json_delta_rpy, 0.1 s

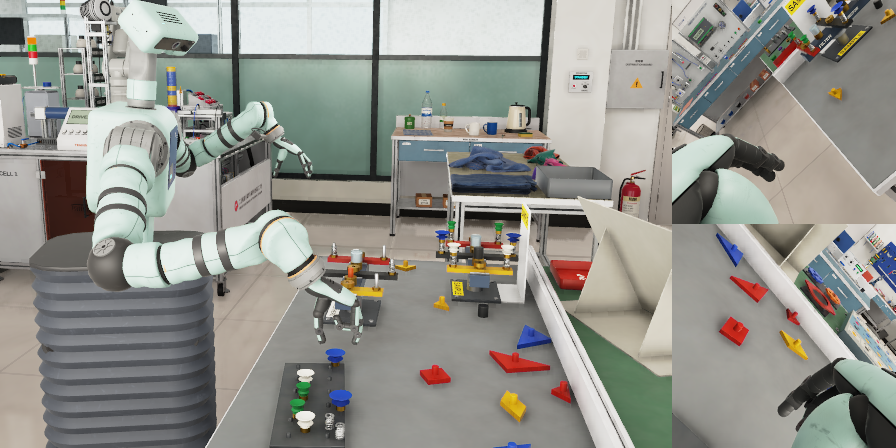R 408 -577 921, 0 1 -100, 99 -17 0, 27, tips 13 12 105, 12 67 106, 6 36 62. L 400 411 1039, 0 0 -100, -98 17 0, 81, tips 13 10 103, 18 -89 104, 3 -90 105. Base. Camera 252 -1683 1382, 13 96 -23, 99 -13 1

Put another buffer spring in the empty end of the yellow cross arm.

{"right": {"position": {"x": -1.9, "y": -23.2, "z": -6.9}, "rotation": {"roll": -0.6, "pitch": -0.2, "yaw": -2.7}}, "left": {"position": {"x": 0.0, "y": -0.4, "z": 0.1}}}
